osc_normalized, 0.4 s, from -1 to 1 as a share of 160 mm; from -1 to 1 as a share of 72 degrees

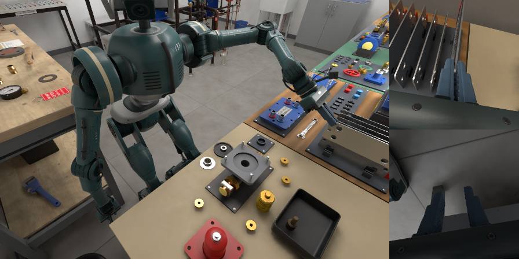R 7 -369 275, -27 1 -96, 0 -100 -1, 30. L 632 303 930, 84 0 -54, 0 -100 0, 4. Base. Camera 669 -396 1354, -52 53 -67, 70 71 1

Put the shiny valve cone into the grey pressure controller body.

[0.000, 0.000, 0.000, 0.000, 0.000, 0.000, 0.46, 0.005, -0.002, -0.208, 0.001, 0.002, 0.000, 1.00, 0.000, 0.000, 0.000]
